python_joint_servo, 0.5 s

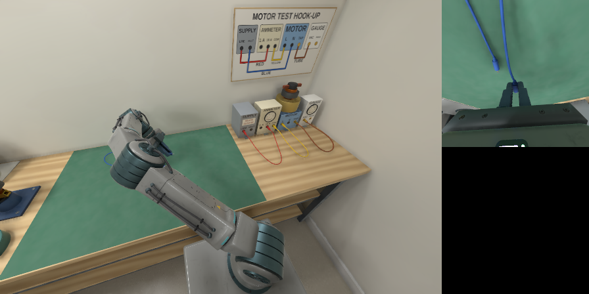R joints -53 58 -49 62 17 93 127, 575 234 67, -21 -46 -86, 91 -42 1, 11. Torso joints 413. Base. Camera 3 126 608, 69 -21 -70, -29 -96 0
arm.servo_j([-0.932, 1.020, -0.858, 1.088, 0.298, 1.625, 2.219])
arm.gripper.move(0.011)
torso.move(0.413)
base.move(0.000, 0.000, 0.000)

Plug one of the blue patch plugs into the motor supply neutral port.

arm.servo_j([-1.100, 0.686, -0.927, 1.703, 0.007, 1.052, 1.699])
arm.gripper.move(0.000)
